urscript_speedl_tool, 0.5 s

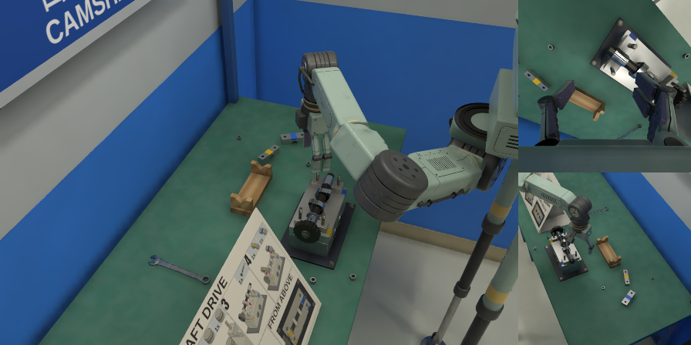R 117 770 919, -1 100 -2, 23 -2 -97, 95. Base. Camera 945, -2 67 74, 100 3 0

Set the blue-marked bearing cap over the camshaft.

speedl(in_tool([0.037, -0.230, 0.041, 0.00, 0.00, -1.03]), a=5)
rq_move(53)
set_base([0.000, 0.000, 0.000])
